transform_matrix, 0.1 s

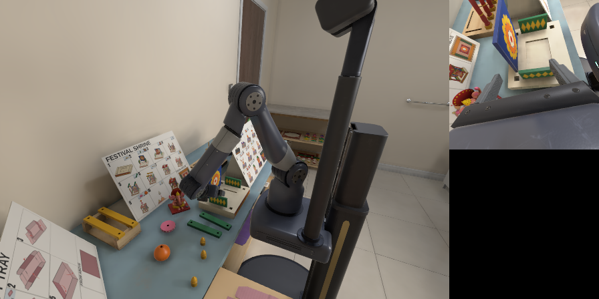R 356 120 106, 10 -79 -60, -99 -14 3, 98. Base. Camera -4 801 632, 37 -84 -39, -91 -42 3
matrix: 0.108 -0.989 0.096 0.356 -0.594 -0.142 -0.792 0.120 0.797 0.028 -0.603 0.106; gripper: 0.098
base: 0.000 0.000 0.000

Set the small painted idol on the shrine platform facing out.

matrix: 0.190 -0.970 0.150 0.375 -0.666 -0.240 -0.706 0.125 0.721 0.035 -0.692 0.114
